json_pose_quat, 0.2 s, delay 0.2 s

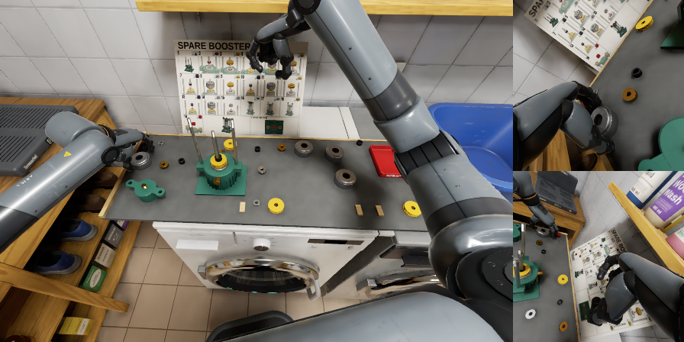R 621 -155 276, -1 0 -100, 81 58 0, 20, tips 17 21 108, 26 71 109, 6 44 74, -13 40 66. L 645 244 39, 7 12 -99, -87 50 0, 72, tips 17 -2 124, 28 -91 125, 6 -91 125, -13 -40 66. Base. Head -12 52. Camera 124 -16 547, 61 -13 -78, -21 -98 0
{"right": {"position": [0.621, -0.155, 0.276], "rotation": [0.002, -0.456, -0.890, 0.002], "gripper": 0.020, "thumb": [0.017, 0.021, 0.108], "index": [0.026, 0.071, 0.109], "middle": [0.006, 0.044, 0.074], "ring": [-0.013, 0.040, 0.066]}, "left": {"position": [0.645, 0.244, 0.039], "rotation": [0.060, -0.498, 0.864, 0.032], "gripper": 0.072, "thumb": [0.017, -0.002, 0.124], "index": [0.028, -0.091, 0.125], "middle": [0.006, -0.091, 0.125], "ring": [-0.013, -0.040, 0.066]}, "base": [0.000, 0.000, 0.000], "head": [-0.210, 0.900]}

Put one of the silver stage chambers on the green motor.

{"left": {"position": [0.644, 0.244, 0.039], "gripper": 0.063, "thumb": [0.017, -0.007, 0.124], "index": [0.028, -0.088, 0.125], "middle": [0.006, -0.086, 0.125]}}
